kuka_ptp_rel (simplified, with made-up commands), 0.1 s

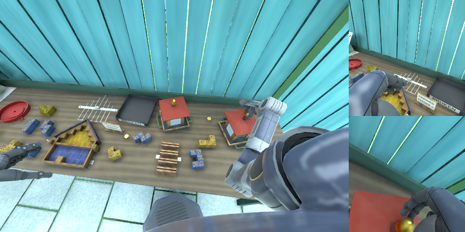R joints 54 20 -3 85 10 -69 -14, 412 -552 1020, -1 0 -100, 80 -60 -1, 31, tips 15 24 125, 24 70 126, 6 70 125, -10 40 66, -22 39 59. L joints 83 11 -20 121 64 -100 2, 367 343 1207, 35 -59 -73, -92 -37 -14, 96, tips 15 12 123, 21 -106 124, 4 -106 125, -13 -107 122, -28 -104 102. Torso joints 801. Base. Head -18 54. Camera 101 -22 1652, 55 -18 -81, -30 -95 0

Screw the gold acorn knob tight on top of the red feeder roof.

R: PTP_REL {A1 3.99, A2 3.15, A3 -2.37, A4 -4.27, A5 8.00, A6 -3.99, A7 -12.61}
R: GRIP(31.4)
